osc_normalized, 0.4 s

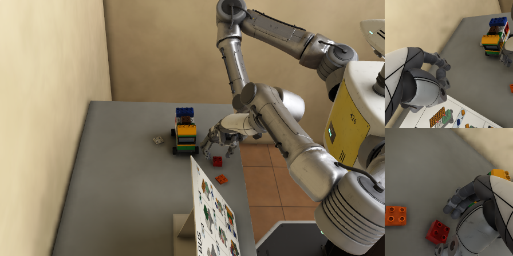R 451 -147 44, 0 0 -100, 100 -2 0, 51, tips 13 17 134, 26 85 135, 7 85 136, -11 43 71. L 457 80 296, 0 0 -100, -82 57 0, 0, tips 27 -85 102, 31 -119 131, 5 -44 70, -11 -41 63. Base. Camera 642 878 1076, -7 -75 -66, -100 4 6

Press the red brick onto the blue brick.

[-0.006, -0.010, -0.001, 0.000, 0.000, 0.000, 0.00, 0.000, 0.000, 0.000, 0.000, 0.000, 0.000, 0.000, 0.000, 0.000, 0.000, 0.000, 0.000, -0.002, -0.008, -0.004, 0.000, 0.000, 0.000, 1.00, 0.000, 0.000, 0.000, 0.000, 0.000, 0.000, 0.000, 0.000, 0.000, 0.000, 0.000, 0.000, 0.000, 0.000, 0.000]
